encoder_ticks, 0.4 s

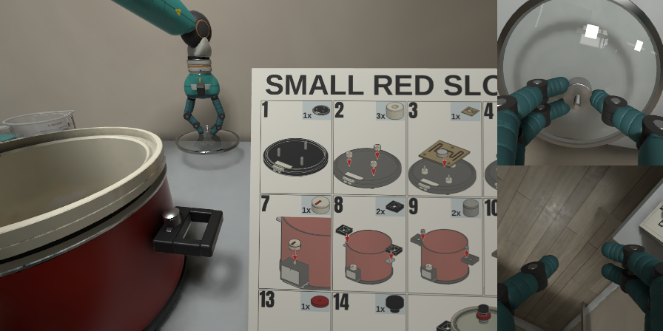R joints 91 89 -64 101 105 -99 -49, 437 -373 303, 0 0 -100, 11 99 0, 40, tips 0 -29 146, 12 28 147, -12 28 146. L joints 85 87 -98 76 -72 65 146, 464 533 96, 0 0 -100, -80 60 -1, 18, tips 0 17 144, 12 -18 146, -12 -17 145. Torso joints 474. Base. Head 45 29. Camera 172 65 273, 61 62 -48, 71 -70 0
3083,3060,1325,3194,3241,924,1492,40,0,-29,146,12,28,147,-12,28,146,3011,3032,937,2918,1233,2788,3711,18,0,17,144,12,-18,146,-12,-17,145,474,0,0,2048,2565,2377

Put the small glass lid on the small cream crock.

3082,3059,1325,3193,3241,925,1492,40,0,-29,145,12,28,146,-12,28,146,3103,3090,980,3065,1197,2893,3679,3,0,-5,134,12,2,138,-12,0,139,474,0,0,2048,2564,2377
